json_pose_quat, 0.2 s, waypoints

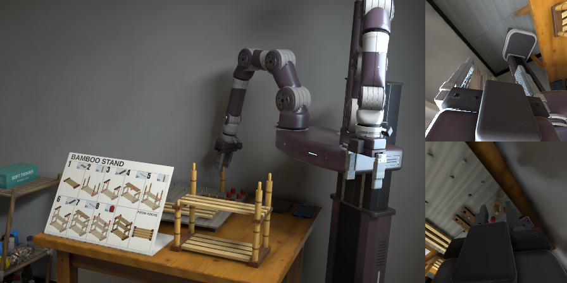R 140 -570 148, 5 -20 -98, -96 -27 0, 40. L 193 353 333, 1 1 -100, 1 -100 -1, 94. Base. Camera 1201 1410 695, -44 -87 -19, -89 44 5
{"right": {"position": [0.140, -0.570, 0.148], "rotation": [0.064, 0.793, -0.601, 0.082], "gripper": 0.040}, "left": {"position": [0.193, 0.353, 0.333], "rotation": [0.004, -1.000, -0.004, -0.003], "gripper": 0.094}, "base": [0.000, 0.000, 0.000]}

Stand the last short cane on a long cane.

{"right": {"position": [0.140, -0.570, 0.122], "rotation": [0.065, 0.792, -0.601, 0.083]}}
